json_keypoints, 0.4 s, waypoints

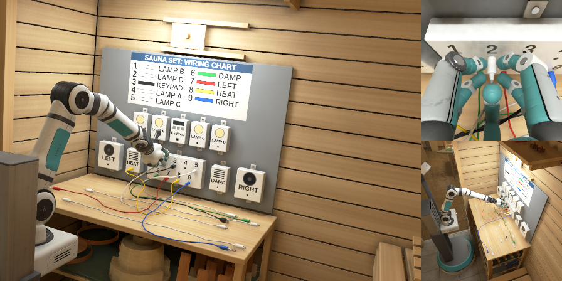R 775 -57 153, 83 1 -56, -45 -59 -67, 25, tips 0 -24 147, 24 -8 147, 10 12 146, 13 -17 93, -15 -6 146. Base. Camera -893 -927 609, 92 35 -17, 37 -92 11
{"arm": {"points": [675.8, -57.9, 220.0, 785.2, -44.1, 167.8, 765.3, -70.4, 137.9], "thumb": [0.0, -24.0, 146.6], "index": [23.9, -8.1, 147.0], "middle": [10.0, 12.3, 145.8], "ring": [12.6, -16.7, 93.5], "little": [-14.7, -6.3, 145.8]}, "base": [0.0, 0.0, 0.000]}

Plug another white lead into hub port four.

{"arm": {"points": [669.9, -59.1, 226.6, 779.2, -44.1, 174.1, 758.7, -71.2, 143.6], "thumb": [0.0, -25.0, 147.5], "index": [24.1, -7.8, 147.3], "middle": [10.6, 14.3, 146.5], "ring": [12.6, -16.6, 93.8], "little": [-15.1, -5.1, 146.7]}, "base": [0.0, 0.2, 0.001]}
